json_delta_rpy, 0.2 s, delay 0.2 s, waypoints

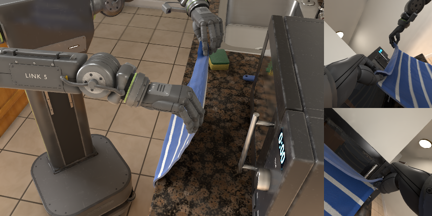R 694 99 1124, 39 39 -83, 58 59 56, 0, tips 14 40 102, 19 49 106, 2 42 104, -10 40 102, -23 41 92. L 509 283 1129, 54 -17 -83, -79 24 -56, 0, tips 14 -37 104, 18 -48 107, 2 -42 105, -10 -41 102, -23 -40 92. Camera 1014 -197 1545, -61 42 -67, 55 83 2

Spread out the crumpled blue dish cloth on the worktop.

{"right": {"position": {"x": 0.4, "y": 0.2, "z": -0.2}, "rotation": {"roll": 0.6, "pitch": -0.6, "yaw": -0.2}, "thumb": {"thumb_x": 4.9, "thumb_y": 32.5, "thumb_z": -23.2}, "index": {"index_x": -3.0, "index_y": -26.3, "index_z": -13.3}, "middle": {"middle_x": 1.4, "middle_y": -7.0, "middle_z": -4.6}, "ring": {"ring_x": 0.0, "ring_y": 0.9, "ring_z": 0.0}, "little": {"little_x": 0.1, "little_y": 0.0, "little_z": 0.0}}, "left": {"position": {"x": 0.1, "y": 0.4, "z": -0.1}, "rotation": {"roll": 0.2, "pitch": 0.0, "yaw": -0.6}, "thumb": {"thumb_x": 1.1, "thumb_y": -17.9, "thumb_z": -8.4}, "index": {"index_x": -2.0, "index_y": 15.8, "index_z": -6.3}, "middle": {"middle_x": 0.9, "middle_y": 4.3, "middle_z": -2.6}, "ring": {"ring_x": 0.0, "ring_y": 0.1, "ring_z": -0.9}, "little": {"little_x": 0.2, "little_y": -0.8, "little_z": 0.0}}}
